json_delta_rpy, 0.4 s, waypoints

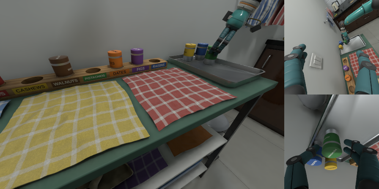R 509 -562 69, 28 20 -94, -58 82 0, 63, tips 0 -41 145, 12 40 146, -12 39 147. L 468 -160 499, 25 -87 -43, -78 8 -62, 126, tips 0 75 145, 12 -74 147, -12 -74 147. Base. Head -26 34. Camera 181 -39 176, 75 -37 -55, -44 -90 0

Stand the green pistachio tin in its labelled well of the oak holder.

{"right": {"position": {"x": 0.3, "y": 0.5, "z": -0.9}, "rotation": {"roll": -0.1, "pitch": 0.0, "yaw": -0.1}, "grip": 0.43, "thumb": {"thumb_x": 0.0, "thumb_y": 5.0, "thumb_z": 0.0}, "index": {"index_x": 0.0, "index_y": -5.0, "index_z": 0.0}, "middle": {"middle_x": 0.0, "middle_y": -5.0, "middle_z": 0.0}}, "left": {"position": {"x": 0.2, "y": 0.0, "z": -0.3}}, "base": {"forward": -0.2, "left": 0.1, "turn_left": 0.0}}
